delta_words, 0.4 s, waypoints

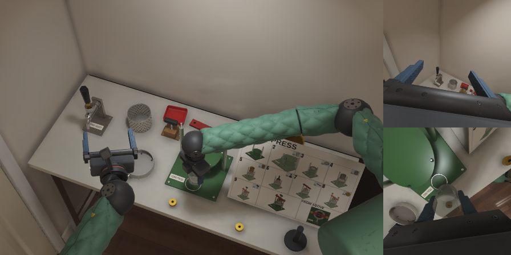R 1 1537 859, 0 100 -1, 62 -1 -78, 52. L -236 1101 743, -21 12 97, 97 15 20, 110. Base. Camera 2482, -1 82 57, 100 1 0

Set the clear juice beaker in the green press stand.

R left 12 down 61 away 21 tipaway 0 close 5 L right 0 tipaway 0 B500500500
